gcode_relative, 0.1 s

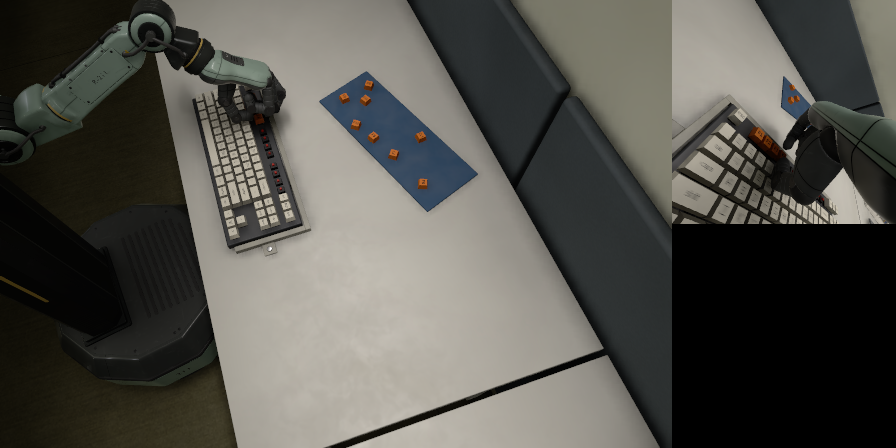R 482 -117 833, -6 -34 -94, 98 -21 1, 7, tips 22 37 128, 24 75 131, 8 52 83, -13 49 73. Camera 370 -762 1620, 16 41 -90, 89 -46 -5

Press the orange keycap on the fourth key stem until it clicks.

G91 G1 X0.4 Y0.4 Z2.1 A1.2 B-0.4 C-0.3 S9.5
